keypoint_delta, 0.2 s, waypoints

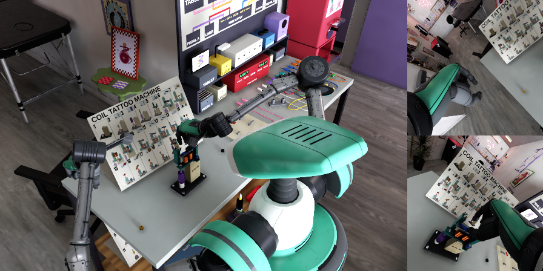R -70 867 970, -19 97 16, -73 -25 64, 9, tips 15 30 124, 16 65 126, 6 43 74, -10 40 66, -21 39 60. L -309 752 692, 0 100 -1, 61 0 -79, 10, tips 15 -30 124, 15 -66 126, 7 -44 74, -10 -40 66, -21 -39 60. Base. Camera 1950, 0 65 76, 100 0 0

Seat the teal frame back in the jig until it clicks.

R499509504509503487492498503t503488502i500501500m500500500r500500499l500500500 L499501502502500496497500504t500500500i501500500m500500500r500500500l500500500 B500501500
